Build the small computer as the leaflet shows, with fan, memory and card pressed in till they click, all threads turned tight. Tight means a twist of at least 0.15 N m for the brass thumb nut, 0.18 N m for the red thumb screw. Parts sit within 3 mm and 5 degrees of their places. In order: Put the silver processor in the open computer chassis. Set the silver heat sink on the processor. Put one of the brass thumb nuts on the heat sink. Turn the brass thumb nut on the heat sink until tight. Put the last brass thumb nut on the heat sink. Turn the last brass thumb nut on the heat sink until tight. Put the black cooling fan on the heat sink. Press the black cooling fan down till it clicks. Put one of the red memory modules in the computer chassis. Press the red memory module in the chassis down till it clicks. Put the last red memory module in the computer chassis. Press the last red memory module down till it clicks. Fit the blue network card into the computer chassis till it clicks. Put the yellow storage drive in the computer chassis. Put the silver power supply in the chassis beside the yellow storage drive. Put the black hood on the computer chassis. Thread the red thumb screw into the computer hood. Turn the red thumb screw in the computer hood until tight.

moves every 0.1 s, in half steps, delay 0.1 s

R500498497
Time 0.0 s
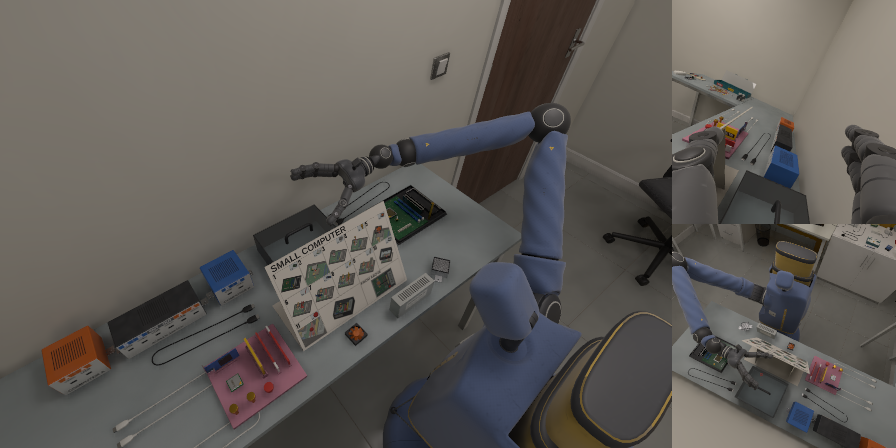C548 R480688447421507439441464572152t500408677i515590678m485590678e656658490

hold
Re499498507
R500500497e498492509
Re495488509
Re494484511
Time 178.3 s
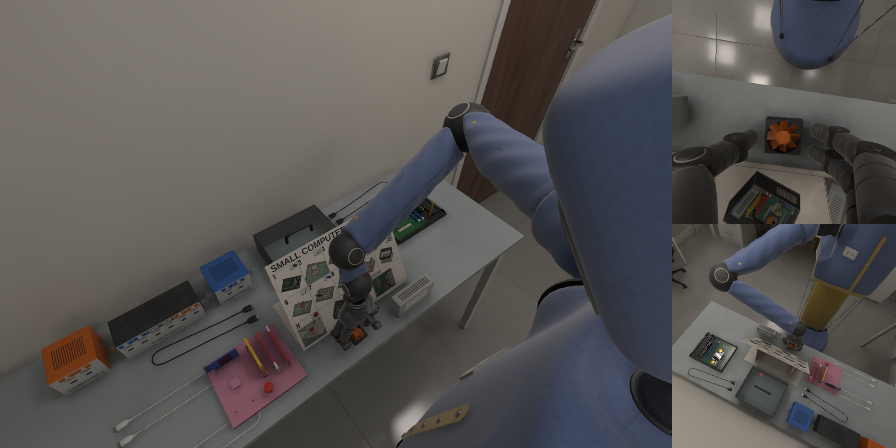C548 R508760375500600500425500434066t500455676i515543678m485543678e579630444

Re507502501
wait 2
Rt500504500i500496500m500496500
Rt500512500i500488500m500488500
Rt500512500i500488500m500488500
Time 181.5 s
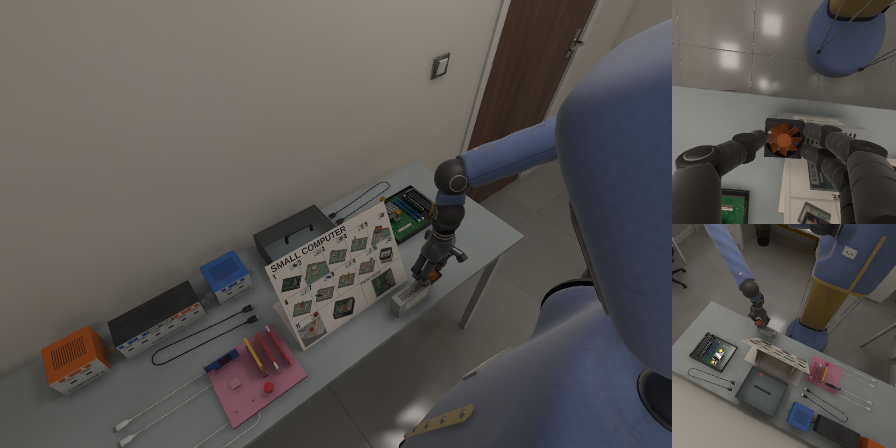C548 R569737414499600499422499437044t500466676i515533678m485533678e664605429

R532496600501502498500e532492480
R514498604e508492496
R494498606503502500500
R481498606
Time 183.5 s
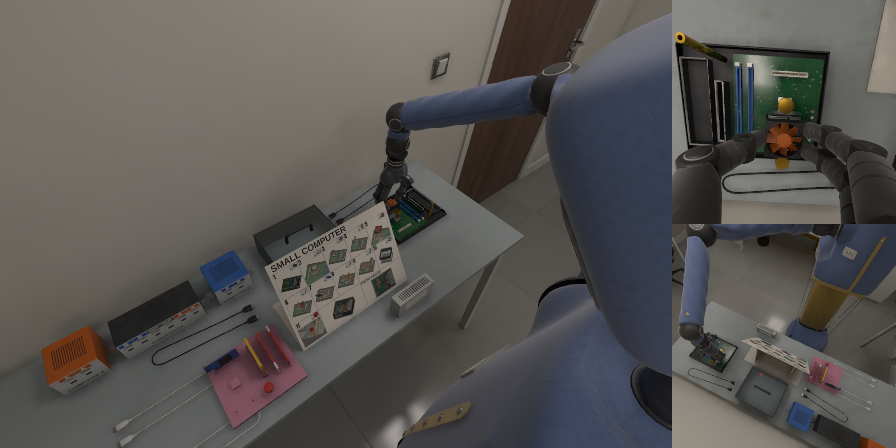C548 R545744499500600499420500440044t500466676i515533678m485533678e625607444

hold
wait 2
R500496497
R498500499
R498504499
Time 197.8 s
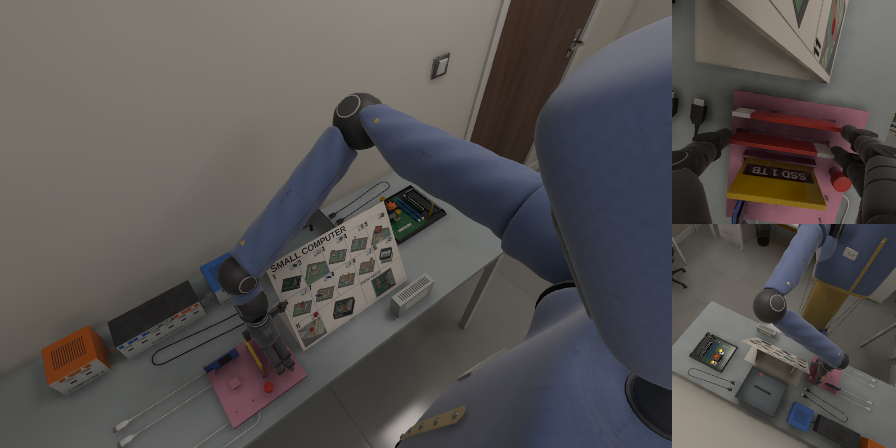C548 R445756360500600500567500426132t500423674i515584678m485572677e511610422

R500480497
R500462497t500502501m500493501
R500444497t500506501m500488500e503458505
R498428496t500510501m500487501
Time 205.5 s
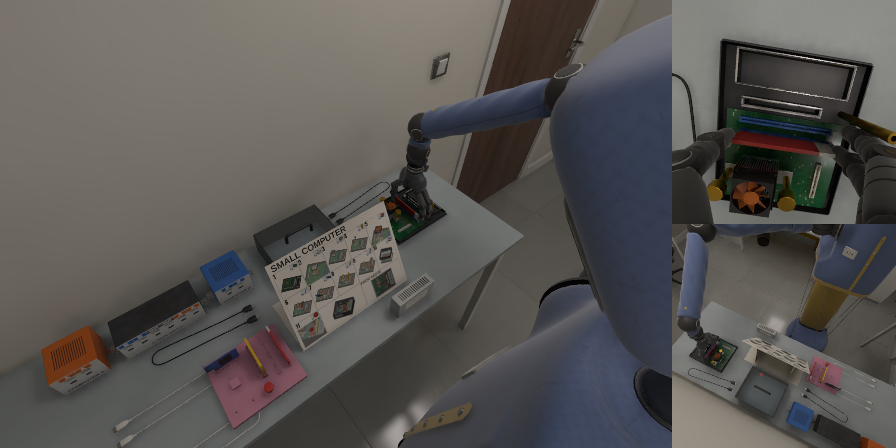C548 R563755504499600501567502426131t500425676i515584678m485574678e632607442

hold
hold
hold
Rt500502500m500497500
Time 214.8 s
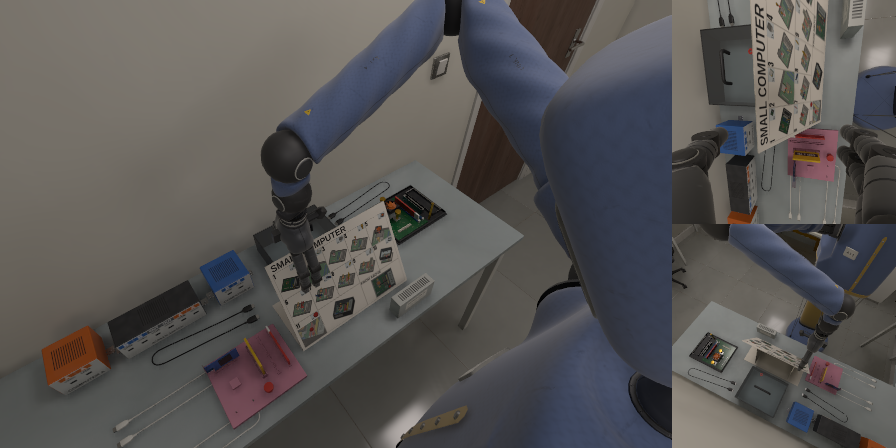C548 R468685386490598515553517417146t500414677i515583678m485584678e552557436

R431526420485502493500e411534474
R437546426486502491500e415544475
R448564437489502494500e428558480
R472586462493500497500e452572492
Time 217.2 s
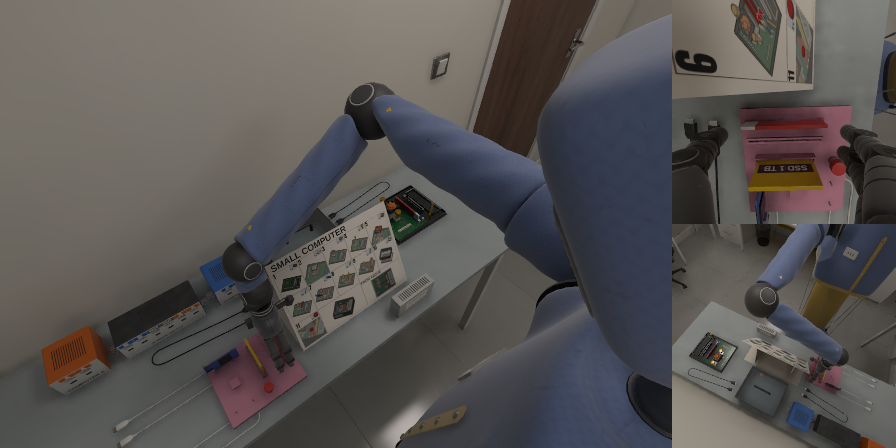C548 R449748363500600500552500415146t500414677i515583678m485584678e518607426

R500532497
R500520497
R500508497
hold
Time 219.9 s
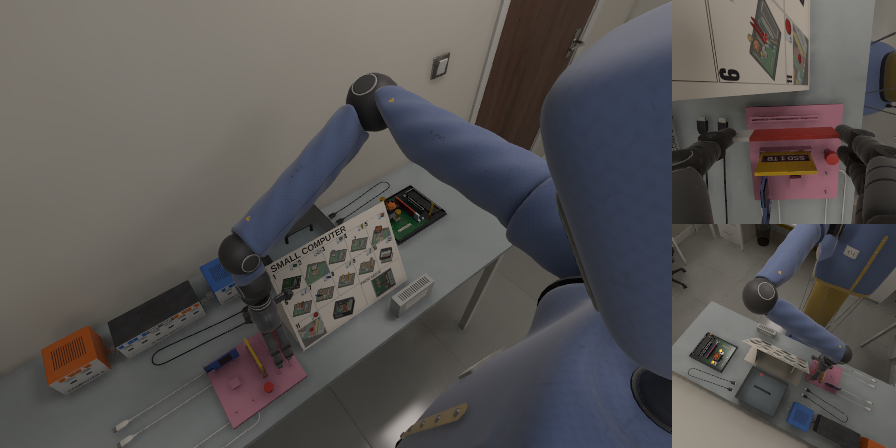C548 R449737363500600500551500414130t500427676i515576678m485584678e519602427

R501396496e515432507
R498384499498500499500e516422503
R500388497e517424501
R500390497
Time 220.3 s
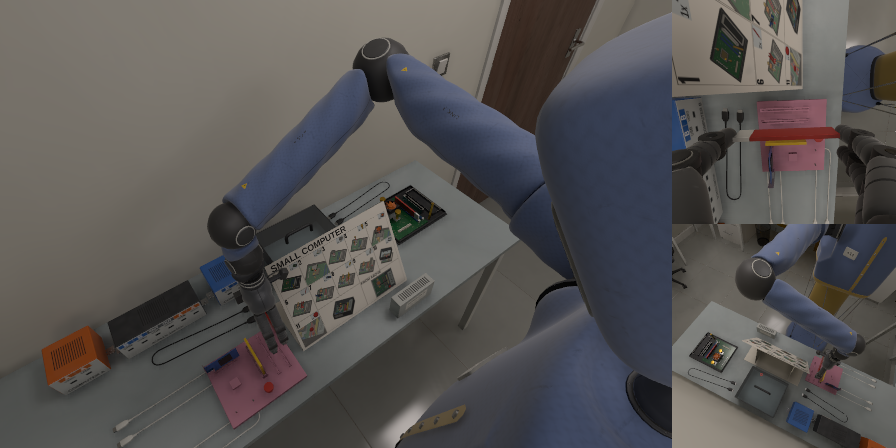C548 R449717364500600500551500414130t500427676i515576678m485584678e522585429

R498388499
R502392501501502498500
R505394509501506498500e532436502
R518408532498516499500e554444513
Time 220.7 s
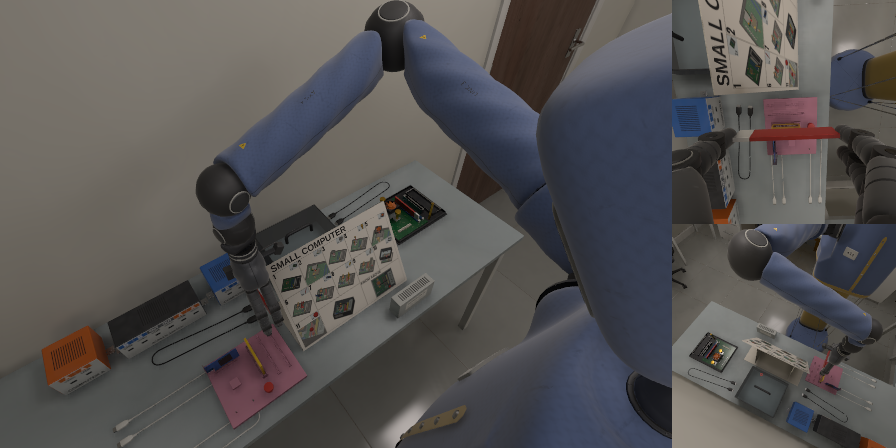C548 R450690364500600501550501413130t500427676i515576678m485584678e527569429

R533426555498526499500e573452521
R545450575500532500500e580444516
R548470583500534500500e584454517
R545484581500536500500e579488523
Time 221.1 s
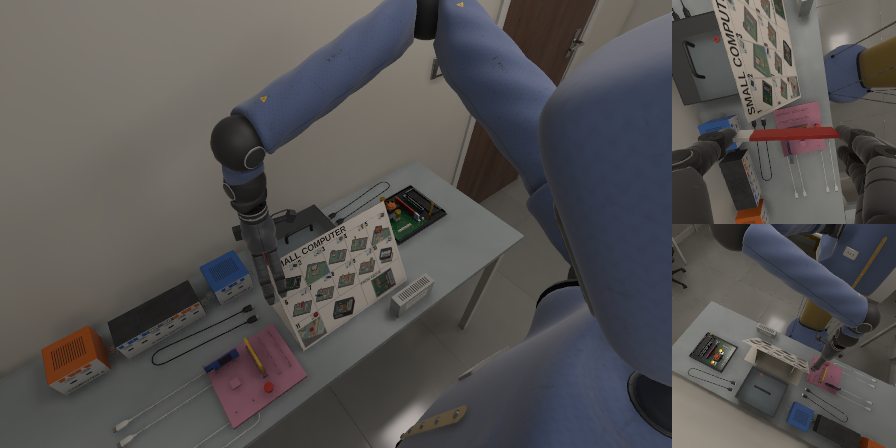C548 R457676378499600500532500405130t500427676i515576678m485584678e542556432

R545496575500536497500e572506525
R542502572501536498500e562484512
R539504570501536498500e561476508
R538504564501536498500e558500514
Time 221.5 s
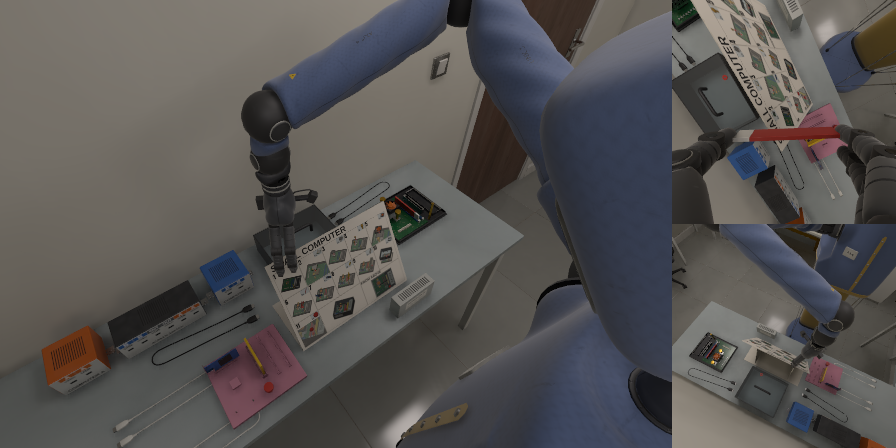C548 R466676394500600500508500400130t500427676i515576678m485584678e558553436

R538506561501534498500e557516518
R539510560500536500500e554520516
R537510559502536501500
R537508556503536500500
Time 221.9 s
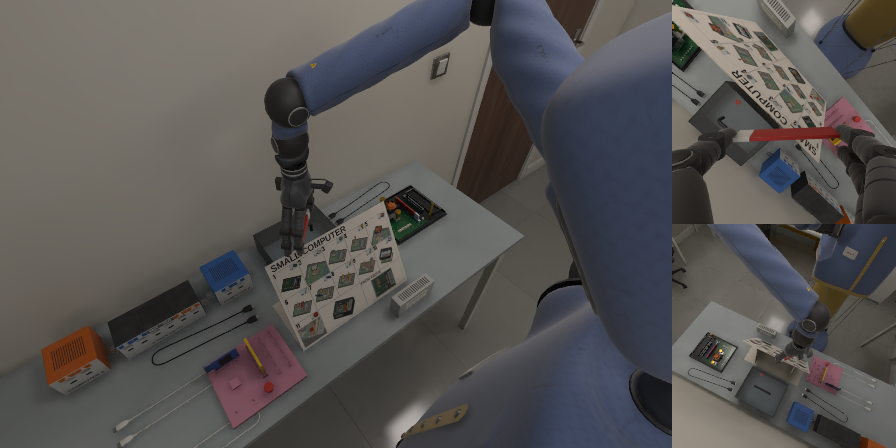C548 R475678410500600499477499403130t500427676i515576678m485584678e571553439

R537508556501536498500
R537508553500534500500
R536508550500534500500e548516508
R536508550501536498500e542512506
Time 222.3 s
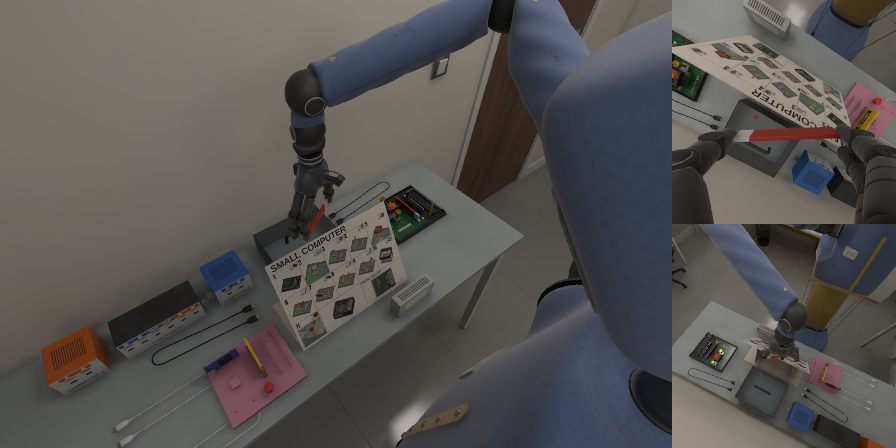C548 R483680423500600499452499412130t500427676i515576678m485584678e582558442

R536506550501536498500e542516506
R539508547501536498500e546520507
R539508547503536500500e549522506
R539508547502534501500e542518503
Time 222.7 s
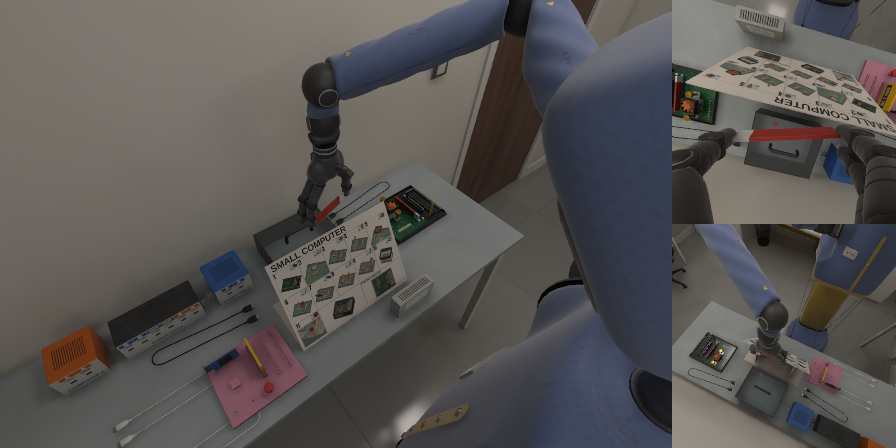C548 R491683435500600499430500429130t500427676i515576678m485584678e592561443

R540508546500534500500
R540506543501536498500
R539506544501536498500
R540506546500536500500
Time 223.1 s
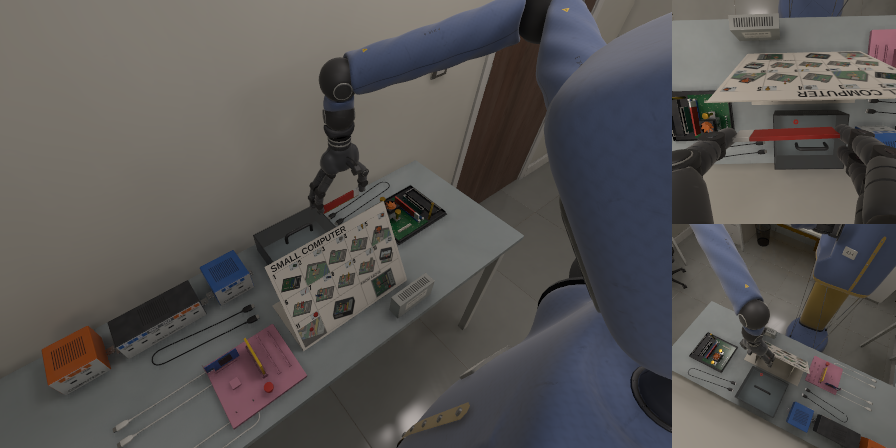C548 R500685446500600499413500451130t500427676i515576678m485584678e602564444

R543506542502536501500
R544506544503536500500e540516499
R546506542501534498500e532514498
R544506541500534500500e534512496
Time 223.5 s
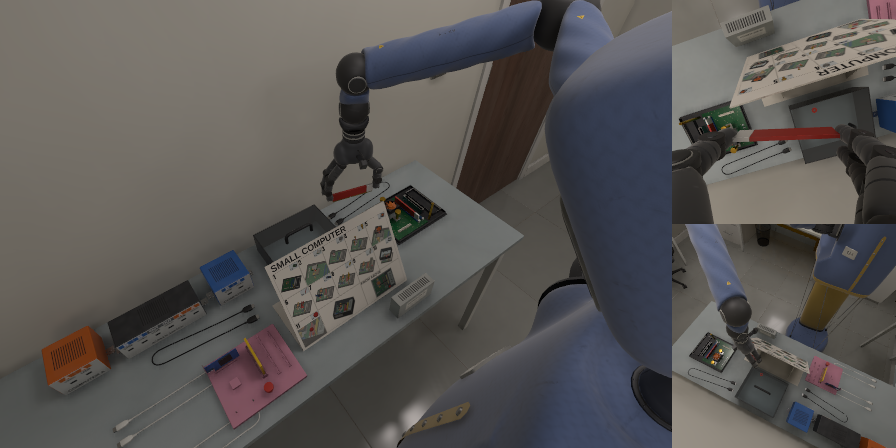C548 R509687457500600500403500476130t500427676i515576678m485584678e611568444

R546508542500536500500
R548508542501536498500
R550508540501536498500
R550508540500536500500
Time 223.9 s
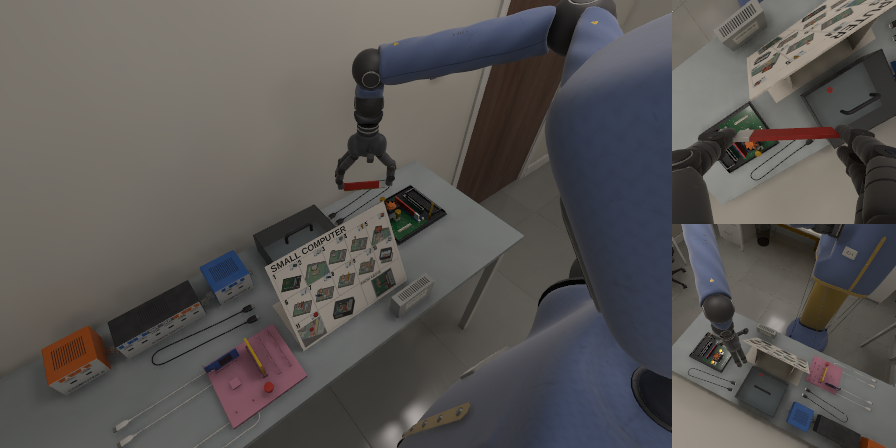C548 R519689467500600499400500503130t500427676i515576678m485584678e619571443

R551508542500534500500e535518495
R554508541501534498500e533514494
R554506541503536500500e533516494
R556508543503536500500e531518494
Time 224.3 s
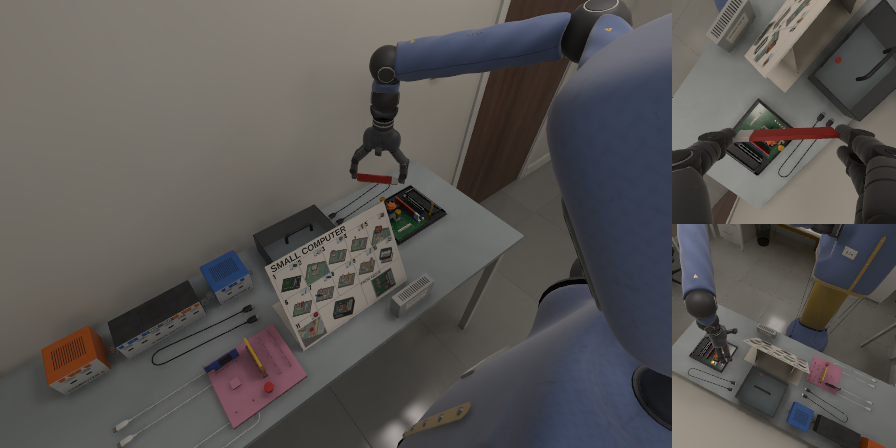C548 R531692477500600499405500530130t500427676i515576678m485584678e628574442

R559510545501536498500e531520494
R562514545500536500500e532520492
R562516548500534500500e529518493
R563520549501534498500e525522495
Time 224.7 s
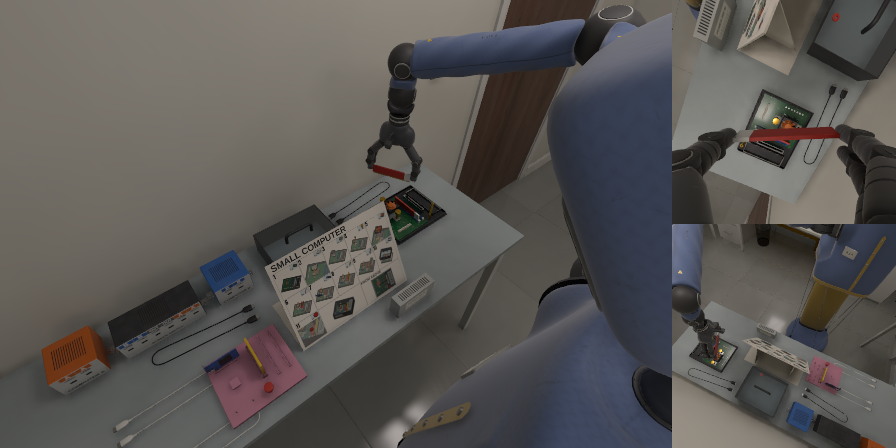C548 R544695488499600499417500555130t500427676i515576678m485584678e636578440

R565524550501536498500e522522495
R568534550501534498500
R566544549503532500500
R562560545503532500500
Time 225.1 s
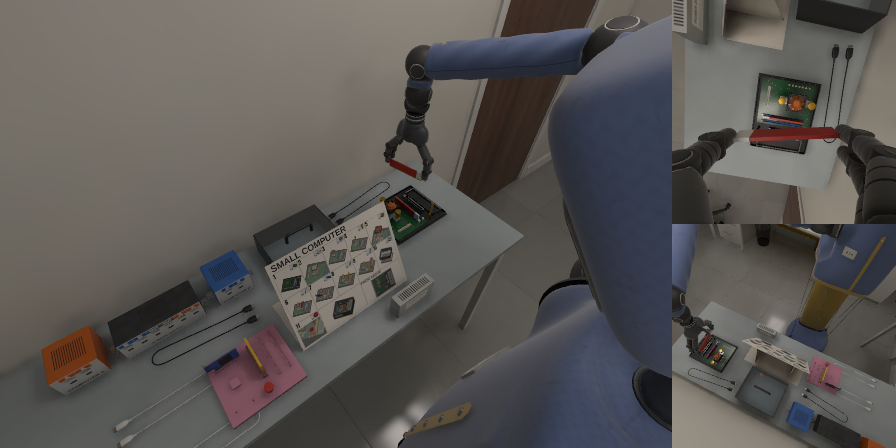C548 R558703500500600499434501575130t500427676i515576678m485584678e641582439

R552576537501528498500
R531588522503518500500
R514598509
R503602500
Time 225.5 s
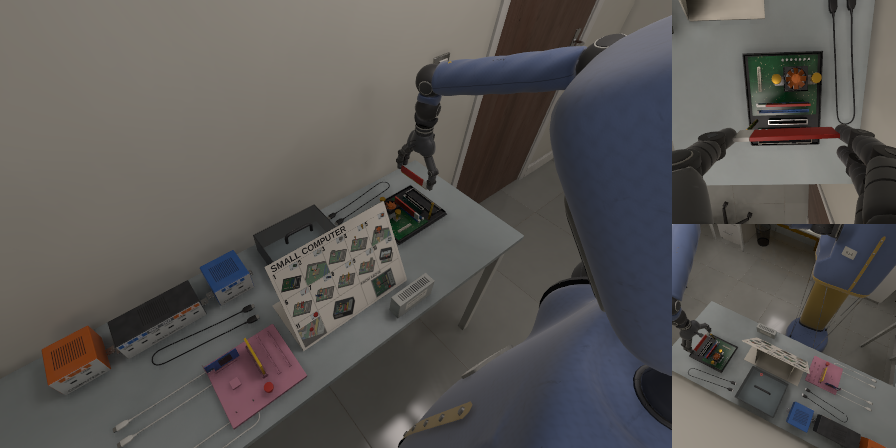C548 R567721507500600499448501586130t500427676i515576678m485584678e642591439

R499602494502500501500e466544513
R499594494
R499580494
R499562494
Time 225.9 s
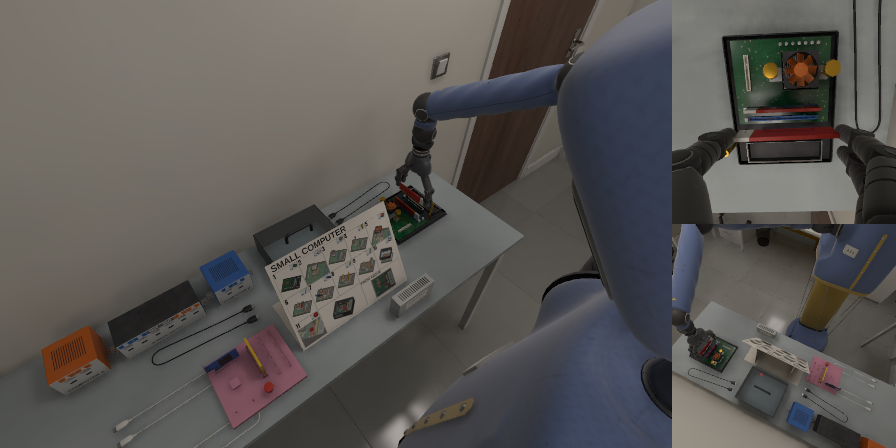C548 R567741508500600499449501586130t500427676i515576678m485584678e636599442

R498540496
R498520496
R498504496
hold
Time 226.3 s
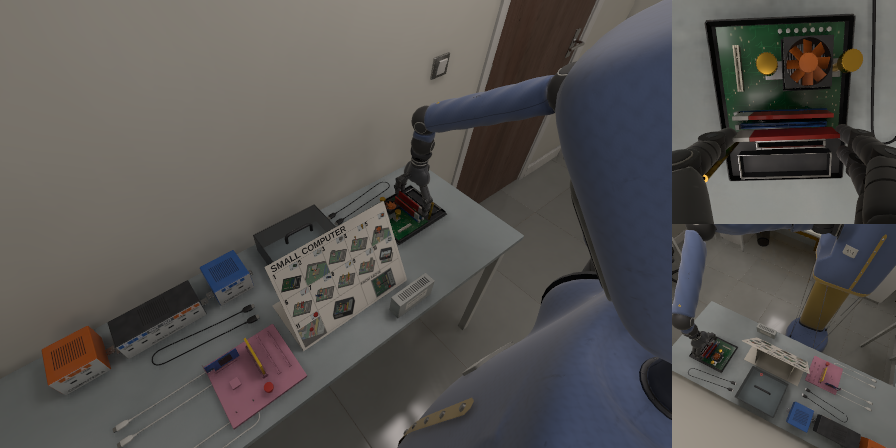C548 R568752508499600499449500586130t500427676i515576678m485584678e633605442

hold
hold
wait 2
R501494496
hold
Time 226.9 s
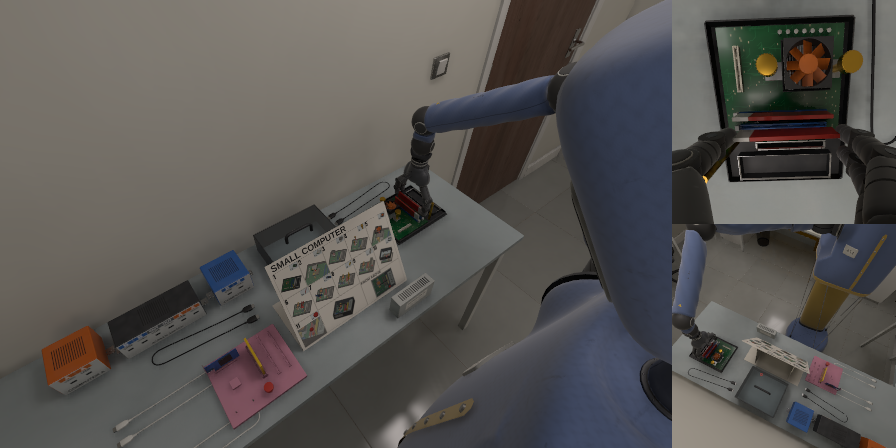C548 R567752507499600499448500586130t500427676i515576678m485584678e633605442

R500494497
hold
hold
R501498493
R500500490503500500500
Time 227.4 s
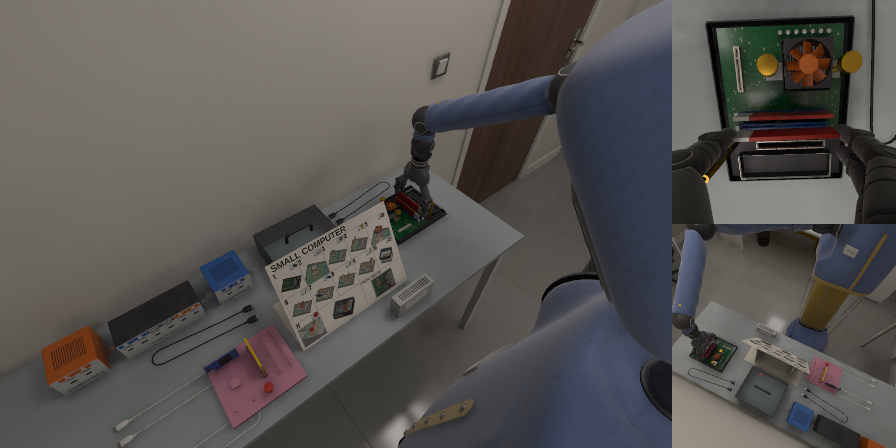C548 R567752507499600499448500586130t500427676i515576678m485584678e634605442

R502500491
R501496493502500501500
R498496496
hold
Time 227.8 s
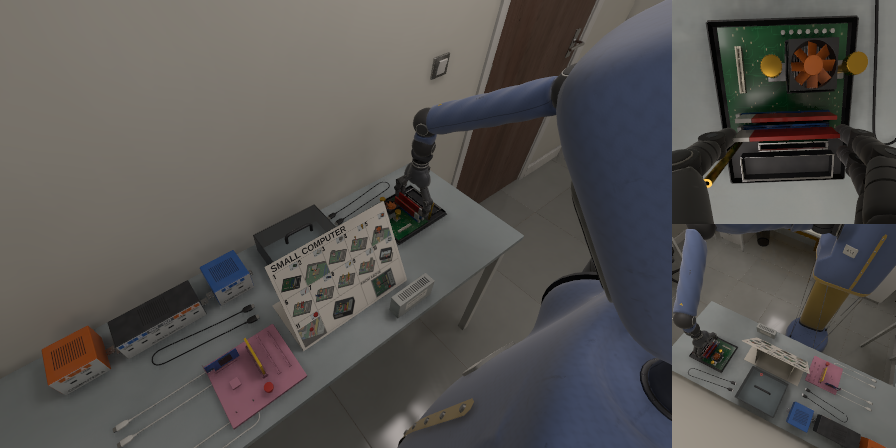C548 R568752506499600501449499586130t500427676i515576678m485584678e635605441

hold
hold
hold
R501498498
R501502498
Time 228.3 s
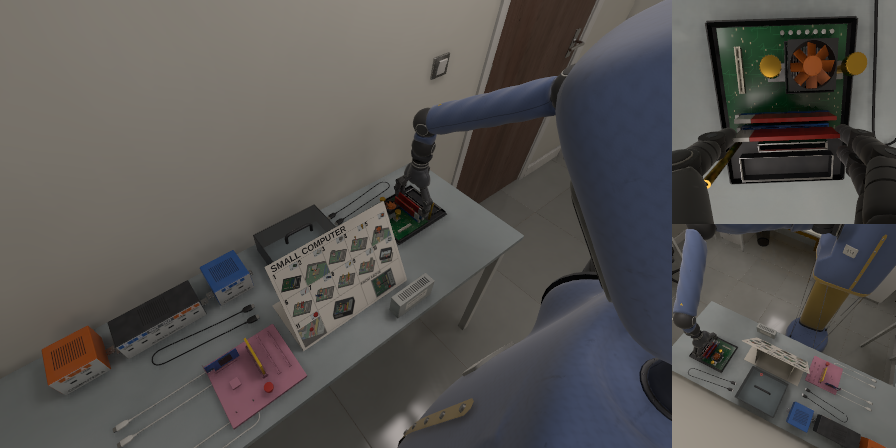C548 R568752506499600501448499586130t500427676i515576678m485584678e635605441

R500504497
R498506496
R500506497
R500506497
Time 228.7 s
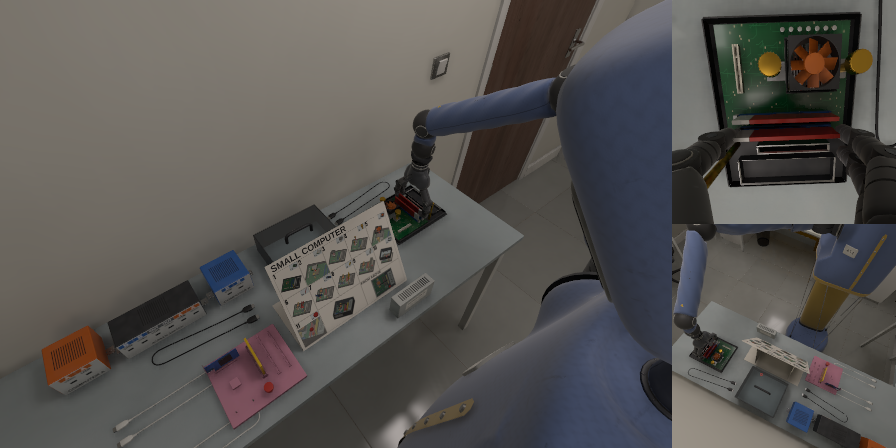C548 R568754506499600501448499586130t500427676i515576678m485584678e635606442

R500506497
R500504497
hold
hold
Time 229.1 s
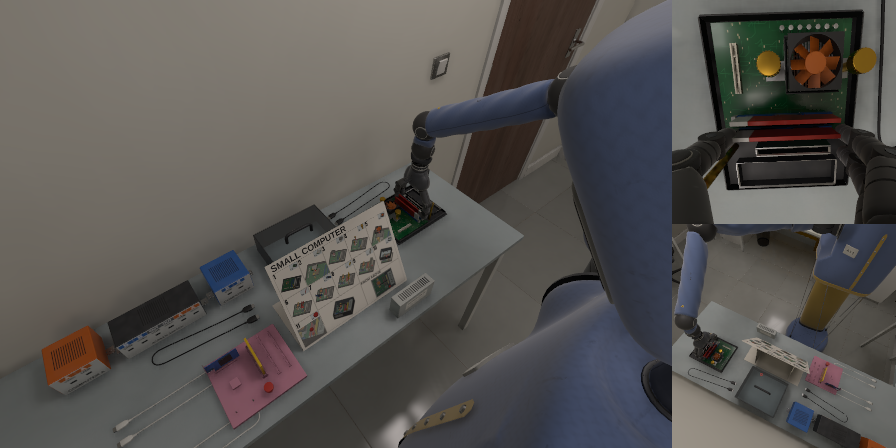C548 R567755506499600501449499586130t500427676i515576678m485584678e634607442

Rt500501500i500497500
Rt500501500i500500501
Rt500499500i500501500m500502500
Rt500498500i500502500m500503500
R501498496t500497501i500503500m500504500
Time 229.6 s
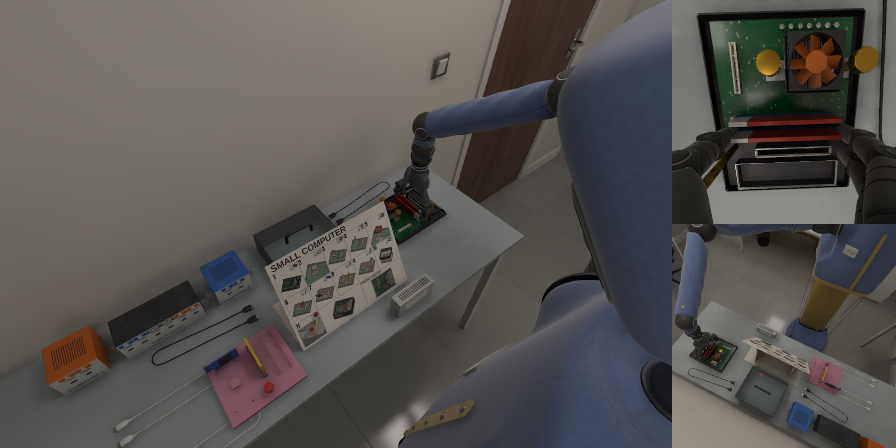C548 R567756506499600501448499586133t500425676i515578678m485584678e634607442

Rm500501500
Rt500498501m500498500
Rt500499500m500495500
Rm500496500
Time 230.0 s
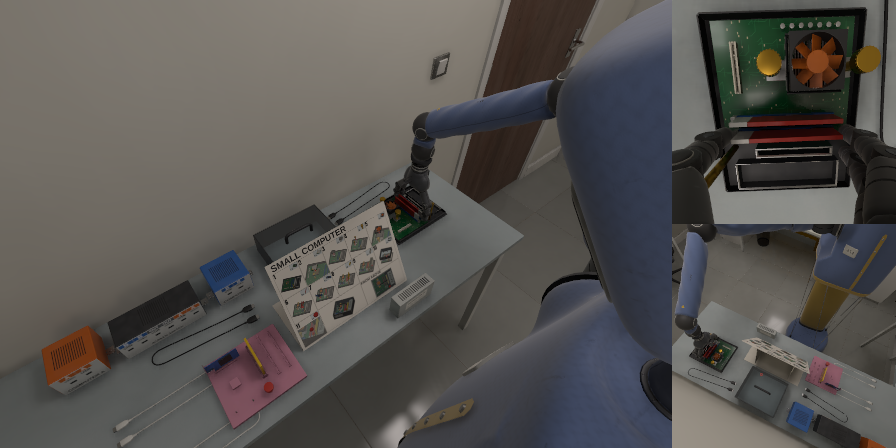C548 R568756506499600501448499586139t500422677i515581678m485586678e634607442

Rt500497500i500502500
R500490497t500496500i500501500m500499500
R500478497t500496500
R500466497
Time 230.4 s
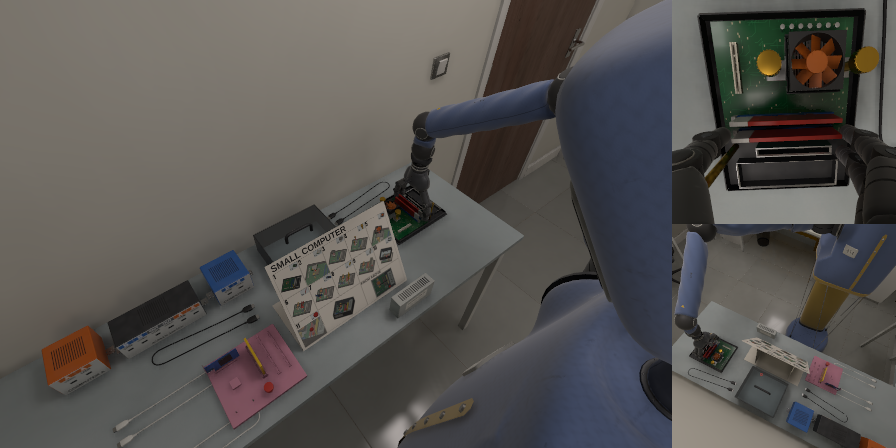C548 R568756506499600501448499586141t500419676i515582678m485582678e634607442

R500460497
R500466497
R500480497
R500494497
